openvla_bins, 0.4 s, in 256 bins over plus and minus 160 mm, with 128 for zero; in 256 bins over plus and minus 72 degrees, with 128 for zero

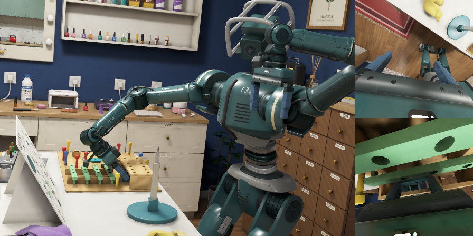R -209 225 1878, 59 74 32, -28 -19 94, 58. L 253 -22 1324, -10 98 17, -55 -20 81, 110. Base. Camera 603, 10 -98 -17

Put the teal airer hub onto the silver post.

118 118 132 123 122 145 112 128 128 128 128 128 128 255 128 128 128
